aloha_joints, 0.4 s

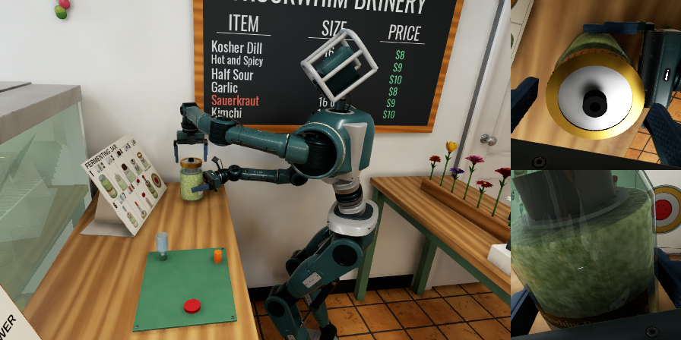R joints 30 -2 -33 69 -109 24 -57, 605 107 862, 62 77 -14, 78 -63 0, 100. L joints 96 12 -93 50 -84 93 -13, 602 103 982, -1 0 -100, -78 -63 1, 108. Torso joints 369. Base. Camera -183 1214 1454, 37 -86 -36, -91 -42 5
[1.674, 0.203, -1.621, 0.866, -1.466, 1.621, -0.231, 0.98, 0.519, -0.037, -0.577, 1.199, -1.908, 0.411, -0.992, 0.91, 0.369, 0.000, 0.000, 0.000]

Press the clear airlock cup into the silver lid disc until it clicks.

[1.680, 0.205, -1.625, 0.865, -1.458, 1.617, 0.202, 0.98, 0.522, -0.035, -0.578, 1.192, -1.901, 0.418, -0.998, 0.81, 0.369, 0.000, 0.000, 0.000]
